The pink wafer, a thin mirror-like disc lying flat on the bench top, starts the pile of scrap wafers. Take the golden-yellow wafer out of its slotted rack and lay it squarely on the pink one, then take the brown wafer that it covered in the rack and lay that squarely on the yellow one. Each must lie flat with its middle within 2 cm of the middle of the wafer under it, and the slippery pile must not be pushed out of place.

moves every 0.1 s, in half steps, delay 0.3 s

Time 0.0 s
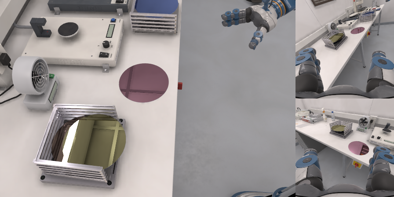C555 R566652418413526458457503590115t500428616i515570617m485570617e639575403 L542651262445523580582528549115t500572616i515429617m485429617e602568214

hold
R492502492495502497500t500505500i500494500m500494500
R477506477490508492500t500511500i500488500m500488500
R465510464485510490500t500511500
R460512459483512490500t500510499i500490499m500490499
R455514456480514489500t500510499i500490499m500490499
R452514453478514487500t500511500i500489500m500489500
R449514452477514485500t500511500i500488500m500488500
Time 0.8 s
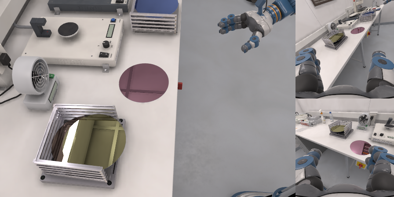C555 R560654412412527461463514592099t500438617i515560618m485560618e637575402 L542652262445523580582528549115t500572616i515429617m485429617e602568214

R449514452477516485500t500512500i500488500m500488500
R449514452477516485500t500511500i500488500m500488500
R449514452477514485500t500512500i500488500m500488500
R450514454477514485500t500512500i500488500m500488500
R450514454477516485500t500512500i500488500m500488500
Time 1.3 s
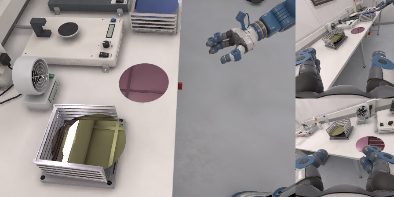C555 R547658400411531467479537591069t500453616i515545617m485545617e631575401 L542652262444523580582528549115t500572616i515429617m485429617e602568214

R450514456480516487500t500513500i500488500m500488500
R452514455478516487500t500513500i500487500m500487500
R453514457477516485500t500513500i500487500m500487500
R451514457477514485500t500505499i500497499m500497499
R451514457478514487500t500511495i500490496m500490496
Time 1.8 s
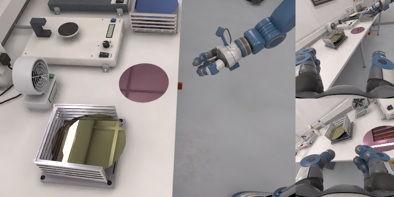C555 R532662387411536473498557582037t500469616i515529618m485529618e623577400 L542652262444523580582528549115t500572616i515429617m485429617e602568214

R452514455478516487500t500505499i500495499m500495499
R451514457477516485500t500507497i500493498m500493498
R451514457477516485500t500511493i500490495m500490495
R451516457479516485500t500499501i500500501m500500501
R453516457479514485500t500503499i500498499m500498499
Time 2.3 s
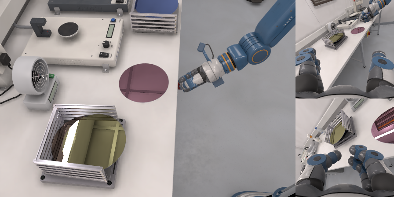C555 R519666375412542477517573567013t500482614i515518616m485518616e612581397 L542652262444523580582528549115t500572616i515429617m485429617e602568214

R451514457478514487500t500494505i500503503m500503503
R451516457478516487500t500500501i500499500m500499500
R451520457478516487500t500505497i500495498m500495498e449514458
R449522458476514488500t500500501i500501500m500501500e447514452
R451524464477514492500t500496502i500503502m500503502e450522456
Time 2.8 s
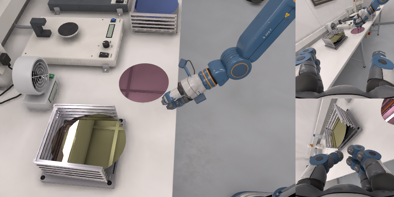C555 R505671363415549479536581546007t500485614i515515616m485515616e600585392 L542652262444523580582528549115t500572616i515429617m485429617e602568214

R455530471480512495500e454528461
R461534478481510499500t500496502e460538476
R465536485485508504500
R473536491487508506500
R478532496487506506500
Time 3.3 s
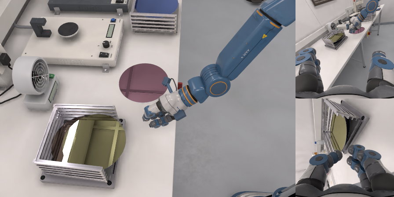C555 R491678353417551478547585523010t500483615i515516617m485516617e586591381 L542652262444523580582528549115t500572616i515429617m485429617e602568214

R485520500491504505500 L502498499
R494508500
hold
hold
R498500501501500502500
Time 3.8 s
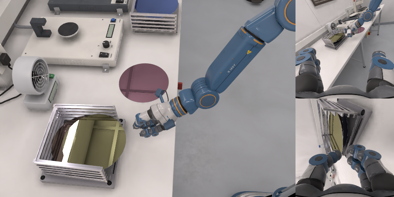C555 R485686351414546478544589511012t500482616i515517617m485517617e580603380 L542651262445523580582528549115t500572616i515429617m485429617e602568214

R485508498499500511500
R472516495495500518500
R465520493493500521500
R462518492495500520500
R465512493496500516500
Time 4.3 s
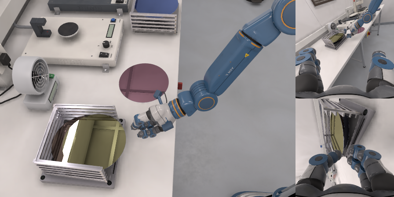C555 R483688351412541477540591510012t500482616i515517617m485517617e579606380 L542651262445523580582528549115t500572616i515429617m485429617e602568214

R467506493497500511500
R471500491498500509500
R475500492
R487500497501500502500
hold
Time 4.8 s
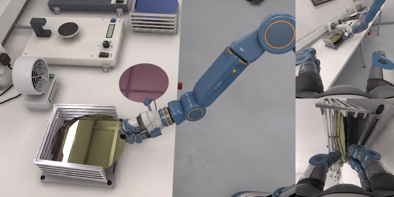C555 R473691349407527476526596506012t500482616i515517617m485517617e575620379 L542651262445523580582528549115t500572616i515429617m485429617e602568214

hold
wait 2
Rt500505500i500495502m500495502
Ri500494503m500494503
Rt500505500i500492502m500492502
Rt500505500i500491499m500491499
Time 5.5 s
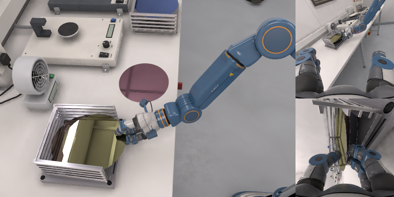C555 R470691348406525476524597506012t500482616i515517618m485517618e574623378 L542651262445523580582528549115t500572616i515429617m485429617e602568214

Rt500505500
Ri500496499m500496499
R506496498499500502500t500506496i500493497m500493497
R518492497499500504500t500514489i500486492m500486492
R533490499499498504500t500520481i500479486m500479486
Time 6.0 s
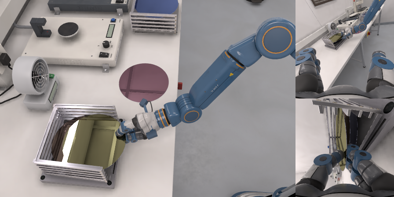C555 R470691348406525476525597506000t500488617i515509620m485509620e574623378 L542651262445523580582528549115t500572616i515429617m485429617e602568214

R546490500499496504500i500480487m500481487e516484527
R552494500499492504500t500519483m500481487e522484533
R557496503499488502500t500518484e525484537
R563498503499486502500t500519484i500482488m500482488
R568498504499486502500
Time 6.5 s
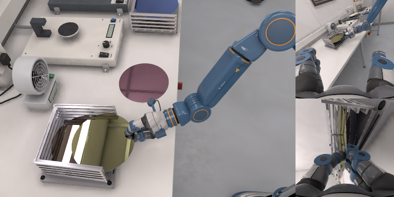C555 R478690348406522474521598506000t500490615i515506619m485506619e576620381 L542652262445523580582528549115t500572616i515429617m485429617e602568214

R570496506501488502500
R575496502500490500500
R577494502499492498500
R579492507501496498500
R568492529501500498500
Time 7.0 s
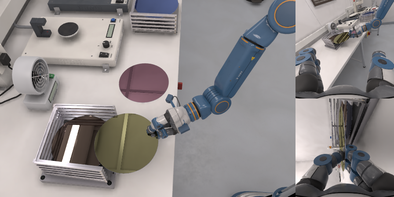C555 R496689349409521464519598508000t500490615i515506619m485507619e583615391 L542651262445523580582528549115t500572616i515429617m485429617e602568214

R546494556501504496500
R528496577501508496500
R515498585501510498500
R509498587501512498500
R508496589501512496500
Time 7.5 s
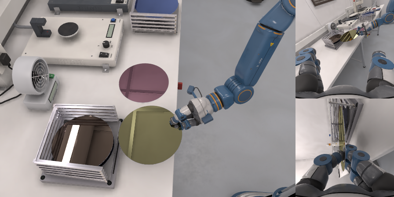C555 R513687358410524464522597509000t500490615i515506619m485507619e592607398 L542651262445523580582528549115t500572616i515429617m485429617e602568214

R506502590501512496500
R501506587501512498500
R498510582501510498500
R492514577501510496500
R490516569501510496500
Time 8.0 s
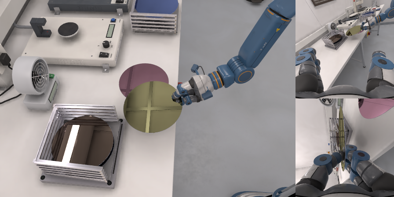C555 R515688382407528474527596507000t500490615i515506619m485507619e600604404 L542651262445523580582528549115t500572616i515429617m485429617e602568214

R490516563501508496500
R493514556501506498500
R493512550501506498500
R494508537499506498500
R497502518
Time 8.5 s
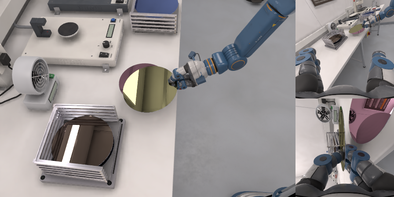C555 R513692401407532482531595506000t500490615i515506619m485507619e602607407 L542651262445523580582528549115t500572616i515429617m485429617e602568214

R501500504
hold
hold
R495506514502500499500
R493514529501500498500
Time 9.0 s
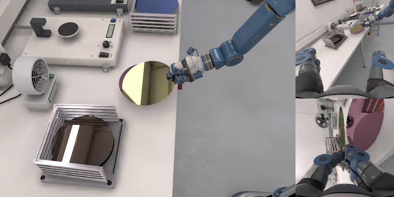C555 R512693408407533485532595505000t500490615i515506619m485507619e602610408 L542651262445523580582528549115t500572616i515429617m485429617e602568214

R493516535
R493516533501500498500i500484489m500481487
R492516531501500496500
R491514529
R492516525499500498500
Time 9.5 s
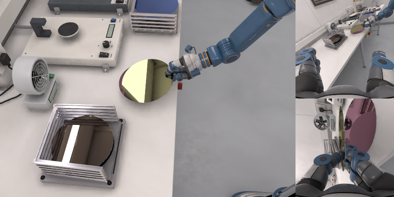C555 R511696414407534485534594506000t500490615i515506619m485507619e602613408 L542651262445523580582528549115t500572616i515429617m485429617e602568214

R495520520
R499520511
R501518504
R500510500
hold
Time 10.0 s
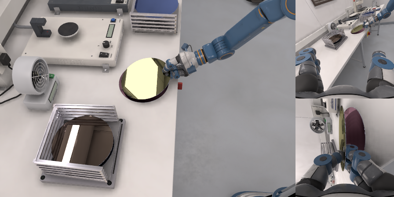C555 R509702420408536485536593506000t500490615i515506619m485507619e600619409 L542651262445523580582528549115t500572616i515429617m485429617e602568214

hold
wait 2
R500498500502500491500t500510493i500491495m500490494
R500496500503500481500t500499500i500499500m500499500
R498496499505500474500i500501499m500501499
R498498499504500470500t500498500i500501496m500502497
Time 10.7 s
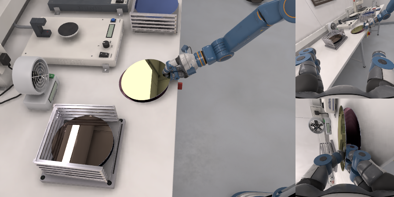C555 R509704421408536485536593506000t500490615i515506619m485506619e600622409 L542651262445523580582528549115t500572616i515429617m485429617e602568214

R496498499504500470500t500498499i500502496m500504498
R496498501505500474500t500498500i500506499m500505498
R502500499504500478500t500496500i500507499m500508498
R506500500504500484500i500506499m500507498
R513500503502500491500t500498500i500503499m500504498
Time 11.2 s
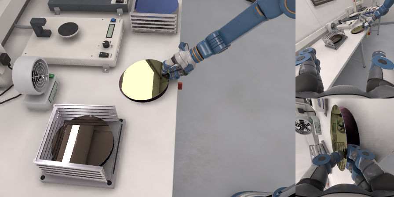C555 R508703420419557486556582509000t500487615i515508617m485508618e596613404 L542651262445523580582528549115t500572616i515429617m485429617e602568214

R518500503i500501500m500501500
R520500505i500499500
R521500502i500499500
R523498502
R526494503t500499500i500501500m500501500
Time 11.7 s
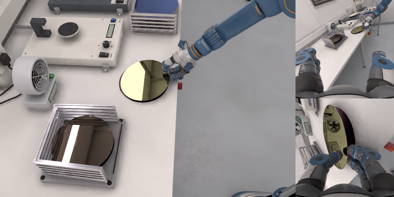C555 R510703421427567488566574511008t500484615i515515616m485515616e593609400 L542651262445523580582528549115t500572616i515429617m485429617e602568214

R526476505499500504500i500502501m500501501
R522458498498500509500
R508454475499498511500t500499501i500502501m500501501
R489458451498498509500m500501500
R467472432498498507500
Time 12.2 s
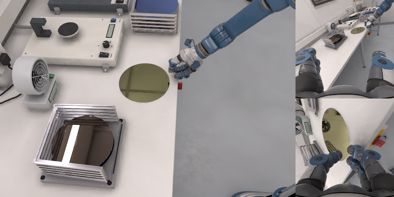C555 R516701422426566488565575511009t500483615i515514616m485515617e598605403 L542651262445523580582528549115t500572616i515429617m485429617e602568214

R456486423499496504500
R454494422499496502500
R454494422499496502500
R454492422499498504500
R454492422501498504500
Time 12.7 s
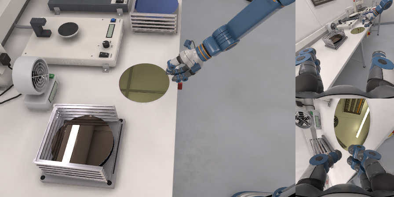C555 R512692408421560486559580511011t500482616i515516617m485516617e599598401 L542651262445523580582528549115t500572616i515429617m485429617e602568214

R454494422501496502500
R454494423499496502500
R454492423499498504500
R454492422499498504500
R454492422
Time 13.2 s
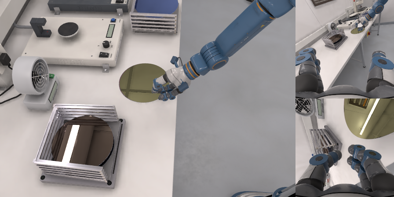C555 R499691387420558483557581512011t500482616i515516617m485516617e590599392 L542651262444523580582528549115t500572616i515429617m485429617e602568214

R454494423501498502500
R453496426500496506500
R450498433498498509500
R451506449495498514500
R457514470497500518500
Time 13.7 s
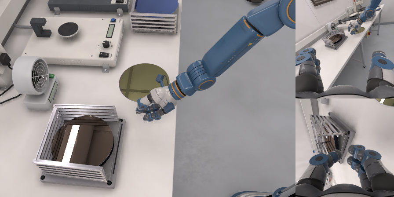C555 R486689365419556480554583513011t500482616i515516617m485516617e580600378 L542651262444523580582528549115t500572616i515429617m485429617e602568214

R476512488497500513500
hold
hold
hold
hold
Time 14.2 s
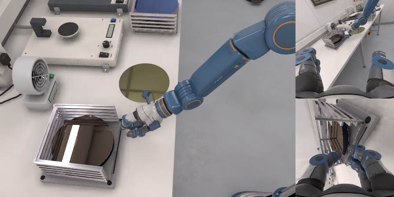C555 R474691353414546478544589512011t500482616i515516617m485516617e573609370 L542652262445523580582528549115t500572616i515429617m485429617e602568214

hold
R485504498498500509500
R469510494496500516500
R467514493495500518500
R469510492495500518500
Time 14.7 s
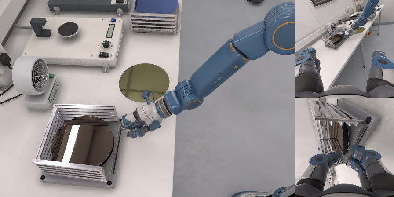C555 R474691354414545478544589511011t500482616i515516617m485516617e573609370 L542651262445523580582528549115t500572616i515429617m485429617e602568214

R473506493496500516500
R478502494497500511500
R482500495
R484498496499500502500
R486496495
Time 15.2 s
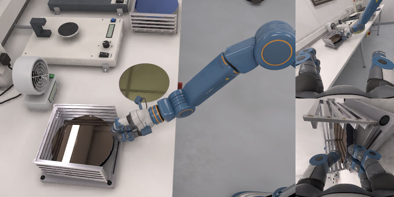C555 R466694352408531476530595508011t500482616i515516617m485516617e570622369 L542651262445523580582528549115t500572616i515429617m485429617e602568214

R489494497
R491494496
R491494496
R491496496
R489496499
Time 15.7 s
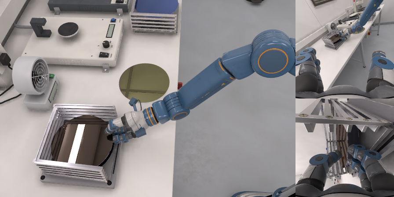C555 R461693351407528476527596507012t500482616i515516617m485516617e569626367 L542651262445523580582528549115t500572616i515429617m485429617e602568214

hold
R500498500501500502500
hold
hold
Rt500503500i500498501m500498501
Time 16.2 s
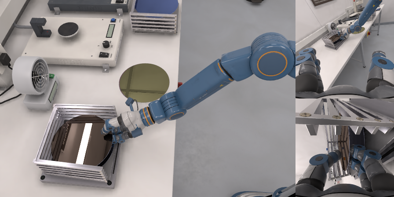C555 R459692350407528476527596507011t500482616i515516617m485516617e569627366 L542652262445523580582528549115t500572616i515429617m485429617e602568214

R500500500t500505500i500495502m500495502
Rt500506500i500494503m500494503
Rt500506499i500492501m500492501
Rt500506499i500492499m500492499
R500500500t500504500
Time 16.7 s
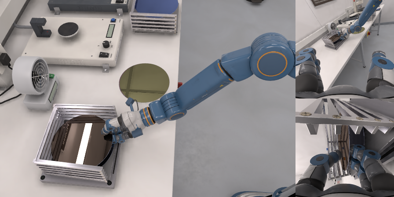C555 R459692350407527476527596507009t500484616i515516618m485516618e569628366 L542651262445523580582528549115t500572616i515429617m485429617e602568214

Rt500505497i500494497m500494497
R502502499t500512491i500487493m500487493
Rt500519483i500481487m500481487
Rt500519483i500480487m500480487
R500500500m500480487
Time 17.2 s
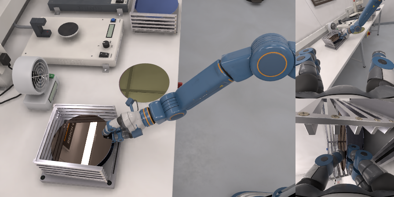C555 R459693350407527476527596507000t500490616i515509620m485510620e569628366 L542651262445523580582528549115t500572616i515429617m485429617e602568214

hold
R502502499
R514502498499500504500
R529504498498500507500
R539502500498500509500
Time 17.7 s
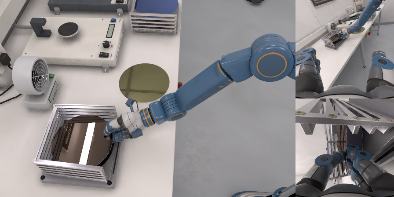C555 R459693350407527476527596507000t500491615i515508619m485508619e569628366 L542651262445523580582528549115t500572616i515429617m485429617e602568214

R548500499498498507500
R554500500499494504500
R558500499499492502500
R560500500499492502500
R560498500499490502500
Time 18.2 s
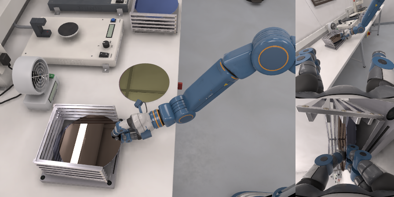C555 R467694350406522475522597506000t500491615i515508619m485507619e570625369 L542651262445523580582528549115t500572616i515429617m485429617e602568214

R562498500501490502500
R564500499501490502500
R568500498500492500500
R570498499500492500500
R572494499500492500500
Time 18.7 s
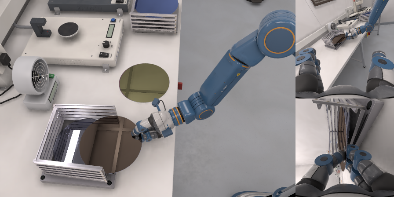C555 R483694350408521468519598507000t500491615i515508619m485507619e574617376 L542651262445523580582528549115t500572616i515429617m485429617e602568214

R574494498499494498500
R573492509501496498500
R568492523501498498500
R549494549501502496500
R527496569501508496500
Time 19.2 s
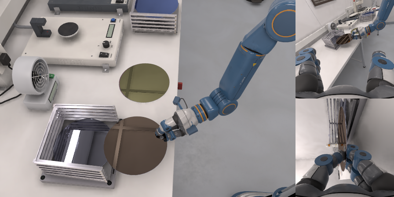C555 R503694350410521462520598508000t500491615i515508619m485507619e579610382 L542651262445523580582528549115t500572616i515429617m485429617e602568214

R514496581501510498500
R511496584501510498500
R509498585501510498500
R505498586501512496500
R500498583501512496500
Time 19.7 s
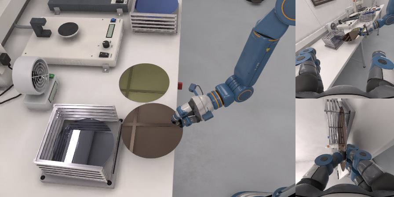C555 R514692364409525467523597509000t500491615i515508619m485507619e586605390 L542651262445523580582528549115t500572616i515429617m485429617e602568214

R495498580501510498500
R492502577501510498500e509502510
R489502572501510496500
R488502561501508496500
R489502557501508498500
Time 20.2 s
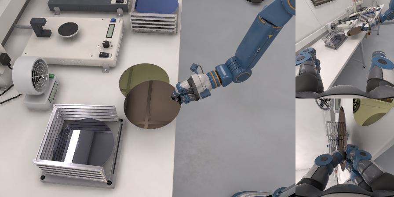C555 R515692387407529476528596507000t500491615i515508619m485507619e591603396 L542651262445523580582528549115t500572616i515429617m485429617e602568214

R490504553499508498500
R489502544499506498500
R495500526
hold
hold
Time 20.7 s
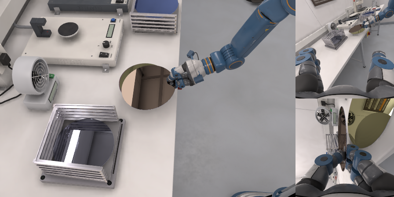C555 R512693404407532483531595505000t500491615i515508619m485507619e593606398 L542651262445523580582528549115t500572616i515429617m485429617e603568214

hold
hold
hold
R498506515499500498500
R494514531501500498500
R494518537501500498500
